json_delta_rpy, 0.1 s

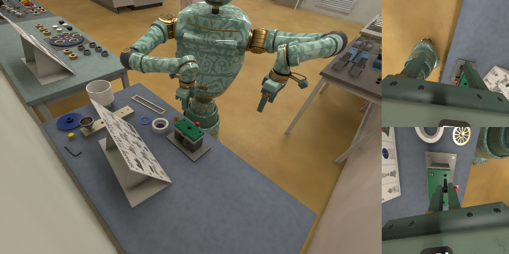R 427 -40 215, -1 0 -100, -97 24 1, 12. L 435 300 328, 0 0 -100, 86 -51 0, 81. Base. Camera 1089 104 792, -68 -11 -73, -23 97 7

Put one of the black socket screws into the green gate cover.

{"right": {"position": {"x": 0.4, "y": -0.7, "z": -0.9}, "rotation": {"roll": -0.3, "pitch": -0.1, "yaw": 0.7}, "grip": 0.00}}
